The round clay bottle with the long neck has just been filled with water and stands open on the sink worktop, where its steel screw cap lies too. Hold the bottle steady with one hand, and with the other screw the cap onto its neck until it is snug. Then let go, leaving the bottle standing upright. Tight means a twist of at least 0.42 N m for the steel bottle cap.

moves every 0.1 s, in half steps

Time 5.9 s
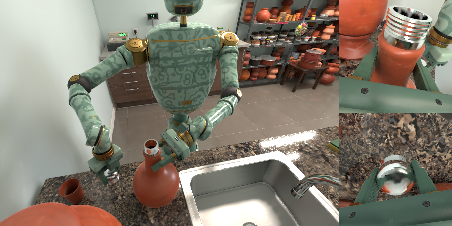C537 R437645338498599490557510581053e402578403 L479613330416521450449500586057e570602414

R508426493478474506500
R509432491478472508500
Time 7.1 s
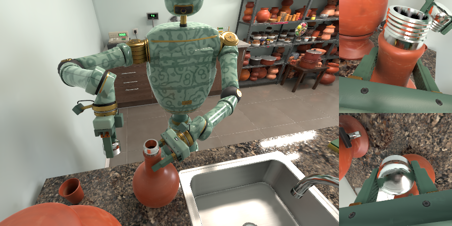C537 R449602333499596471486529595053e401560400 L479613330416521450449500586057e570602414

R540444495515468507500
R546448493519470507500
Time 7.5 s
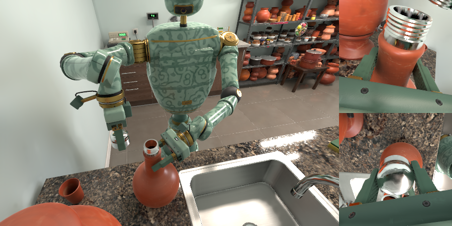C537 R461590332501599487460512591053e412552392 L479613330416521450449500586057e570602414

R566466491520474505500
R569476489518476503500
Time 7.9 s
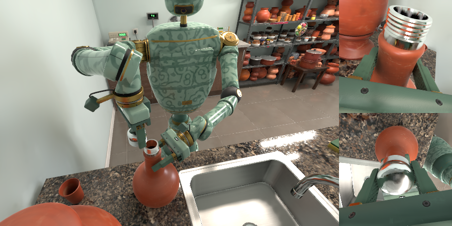C537 R475585329500600499446501584053e428545384 L479613330416521450449500586057e570602414

R526500496502496500500
R512500497
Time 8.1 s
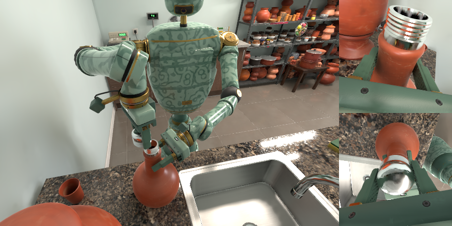C537 R477585329500600500445500584053e432545383 L479613330416521450449500586057e570602414

hold
hold
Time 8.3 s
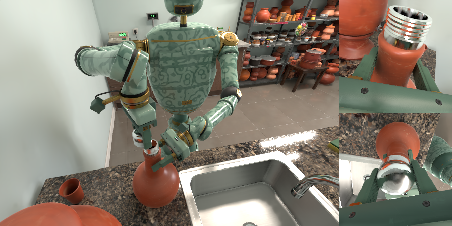C537 R477585329500600500445500584053e432545382 L479613330416521450449500586057e570602414

hold
R508506505
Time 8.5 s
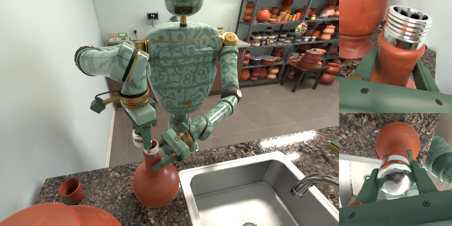C537 R477585329500600499445500584053e432545382 L479613330416521450449500586057e570602414

R517514513
R521520515
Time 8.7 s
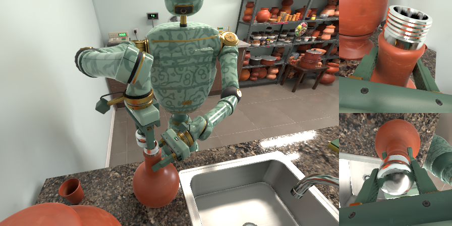C537 R480587330500600499445501584053e432546382 L479613330416521450449500586057e570602414

R521524515502500500500
R515522511502496500500
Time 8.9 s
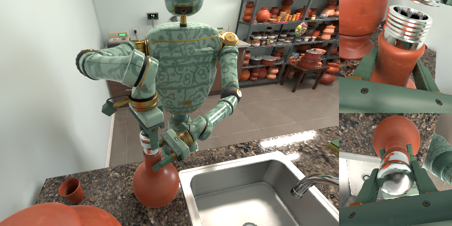C537 R482590332500600500445500583053e432547382 L479613330416521450449500586057e570602414

R506518506500490500500
R500512500500478500500
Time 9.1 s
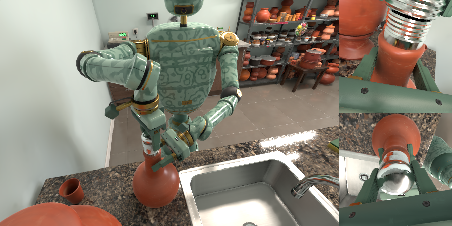C537 R482592332500600500440500580053e432548382 L479613330416521450449500586057e570602414

R500510500500468500500
R500506500500464500500
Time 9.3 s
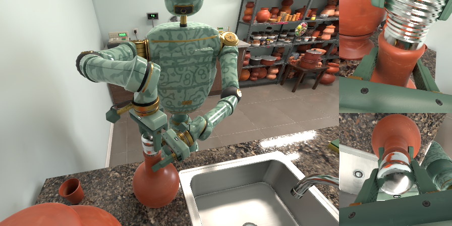C537 R482593332500600500433500574053e432549382 L479613330416521450449500586057e570602414

R500504500500462500500
R500504500500462500500
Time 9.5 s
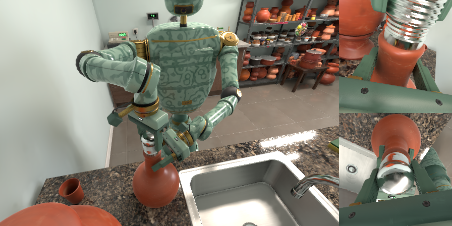C537 R482594332500600500420500560053e432548382 L479613330416521450449500586057e570602414

R500502500500462500500
R502502500500462500500
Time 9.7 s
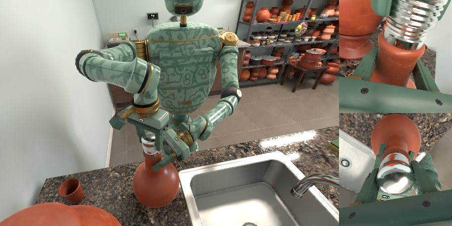C537 R482594332500600500412500548053e432548382 L479613330416521450449500586057e570602414

R500502500500464500500e500502498
R500502500500464500500
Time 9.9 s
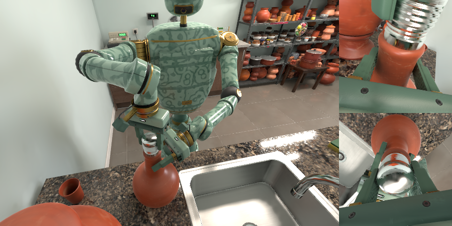C537 R482594332500600500406500535053e432548382 L479613330416521450449500586057e570602414

R500500500500466500500
R502498500500478500500
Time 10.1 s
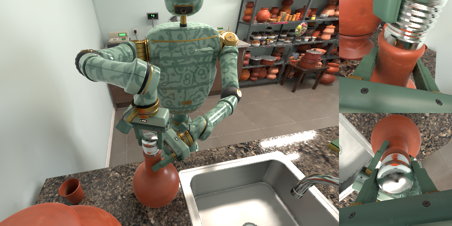C537 R482594332500600500403500525053e432548382 L479613330416521450449500586057e570602414

hold
R500500500
hold
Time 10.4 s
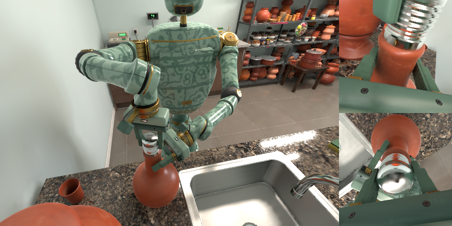C537 R482594332500600500402500522053e432547382 L479613330416521450449500586057e570602414

R500502500
R500508502
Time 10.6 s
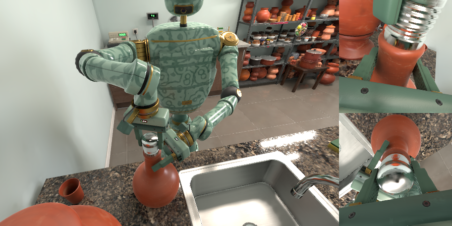C537 R482595332500600500403500522053e432548382 L479613330416521450449500586057e570602414

R500512502500504500500
R500510500500530500500
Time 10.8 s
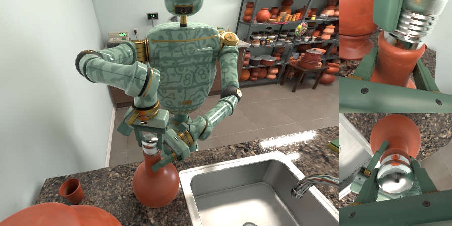C537 R482596332500600500404500526053e431548382 L479613330416521450449500586057e570602414

R502504500500560500500
R502504498500584500500
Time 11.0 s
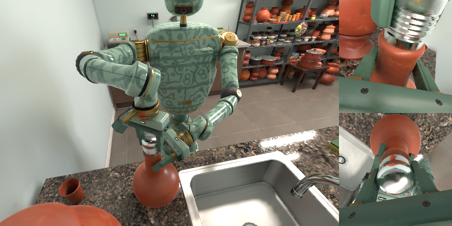C537 R482596332500600500414500551053e431549382 L479613330416521450449500586057e570602414

R502504498500596500500
R500504500500602498500e500524496
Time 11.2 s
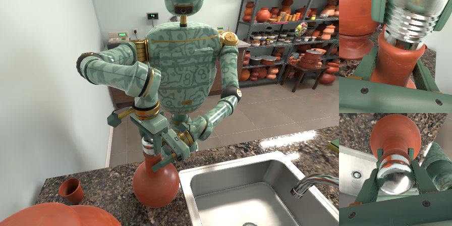C537 R482596332499600500439499579053e432550382 L479613330416521450449500586057e570602414

R500504500500602498500
R500504500500602498500
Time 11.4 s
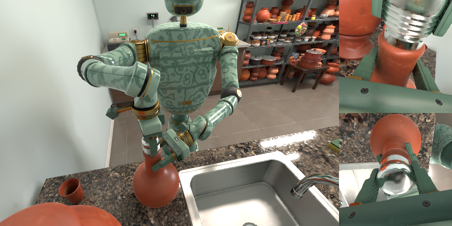C537 R482596332500600500473500596053e432552381 L479613330416521450449500586057e570602414

R502504498500604500500
R502504498500604500500
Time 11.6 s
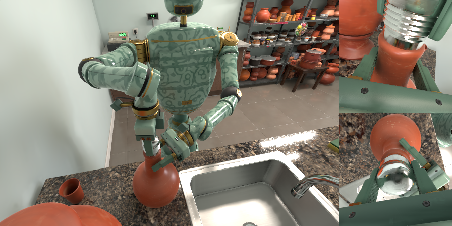C537 R482596332500600501503499600053e432554381 L479613330416521450449500586057e570602414

R500504500498602500500e502528498
R500504500498604498500
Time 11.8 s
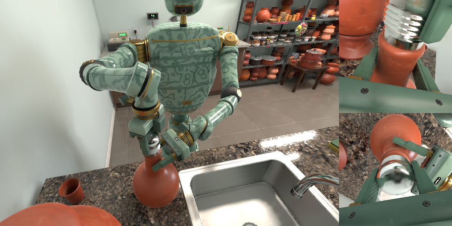C537 R482596332500600500549500587053e432556381 L479613330416521450449500586057e570602414

R500502498500604498500e502512498
R502502498500604500500
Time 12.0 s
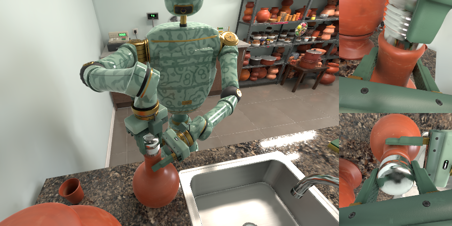C537 R482596332500600500573500569053e432558381 L479613330416521450449500586057e570602414

R502502500500604500500e500502500
R500502500500602500500
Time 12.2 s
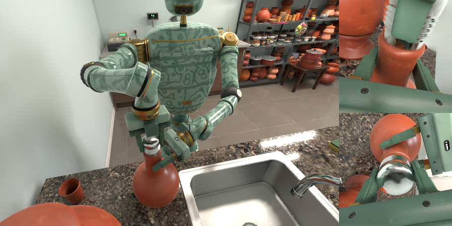C537 R482596332500600500597500526053e433558381 L479613330416521450449500586057e570602414

R500502500500602498500e498502500
R500502500500602498500
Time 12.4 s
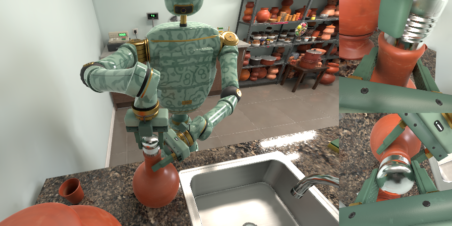C537 R482596332500600500599500488053e432558381 L479613330416521450449500586057e570602414

R502502500500604500500e500504500
R502502498500604500500e500496500
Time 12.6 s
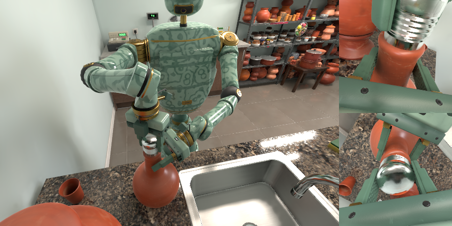C537 R482596332500600500591501459053e433558381 L479613330416521450449500586057e570602414

R500502500500602498500
R500502500500600498500e498506500
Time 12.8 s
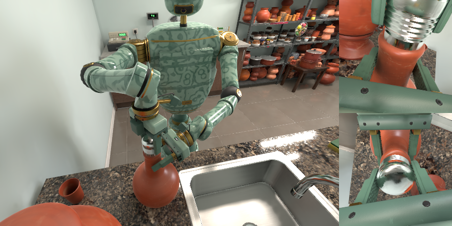C537 R482596332500600500561500421053e432558381 L479613330416521450449500586057e570602414

R502502498500600500500e498500502
R502500498500604500500
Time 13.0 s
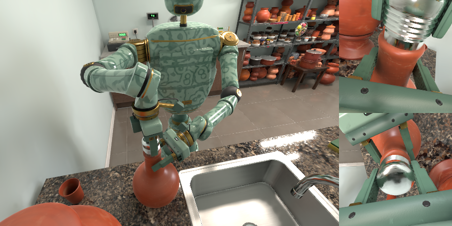C537 R482597332499600501527501404053e433558381 L479613330416521450449500586057e570602414

R502500500500604498500e498500500
R500500500498602498500
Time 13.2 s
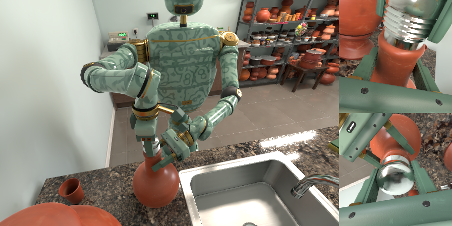C537 R482597332500600500487500401053e433558381 L479613330416521450449500586057e570602414

R500500500498602500500e498500500
R502500498500602500500
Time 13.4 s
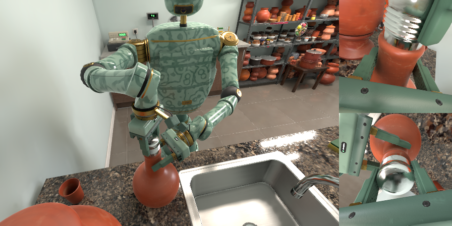C537 R482597332500600500450500413053e433558381 L479613330416521450449500586057e570602414

R502500498500602500500e498502502
R500500500498602500500
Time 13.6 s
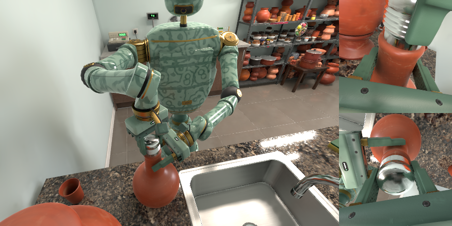C537 R482597332500600500421500439053e433558381 L479613330416521450449500586057e570602414

R500500500498598500500
R500500500500574500500
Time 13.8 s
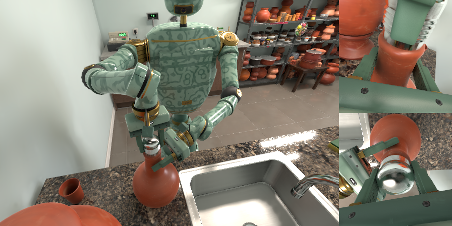C537 R482597332500600500405500470053e433560381 L479613330416521450449500586057e570602414

R502500500500546500500
R502500500498522500500
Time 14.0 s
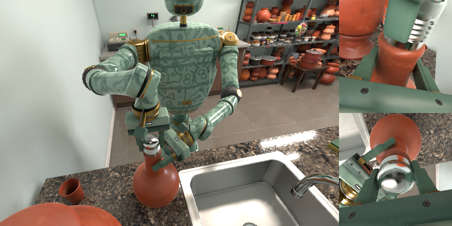C537 R482597332500600500401500483053e433561381 L479613330416521450449500586057e570602414

hold
hold
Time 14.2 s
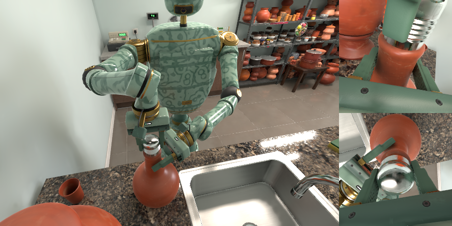C537 R482597332500600500401500484053e433561381 L479613330416521450449500586057e570602414

R500500500500500500516
hold
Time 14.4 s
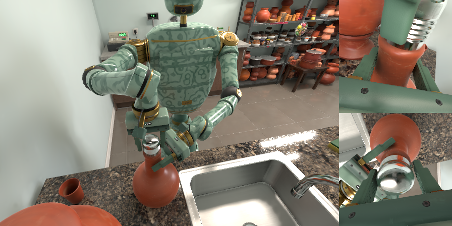C537 R482597332500600501401500484069e433561381 L479613330416521450449500586057e570602414

hold
hold
